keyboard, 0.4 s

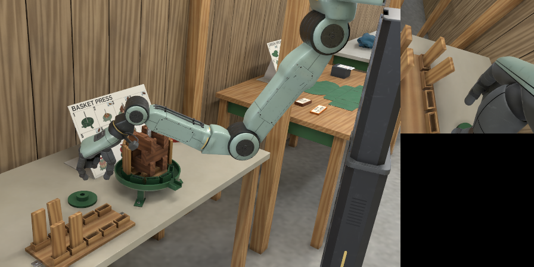R -271 734 1251, -2 98 18, -99 1 -17, 27, tips 20 24 148, 20 88 150, 8 52 90, -13 48 80. Base. Camera 930, 3 41 91, 100 -8 0

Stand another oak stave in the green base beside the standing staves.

> a17 f12 s69 k6 q21 l3
